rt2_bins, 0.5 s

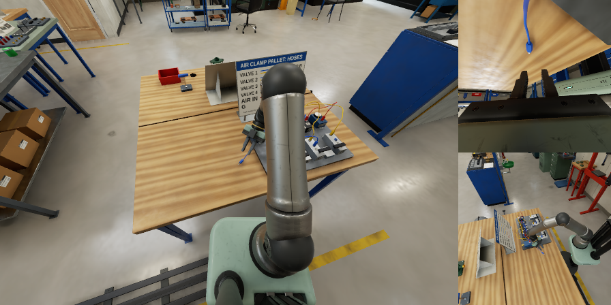R 455 64 89, -54 39 -75, -59 -81 0, 24. Base. Head 0 55. Camera 5 150 715, 58 0 -82, 0 -100 0

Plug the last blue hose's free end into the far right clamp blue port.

0 122 140 104 136 138 118 198 128 128 128 128 128
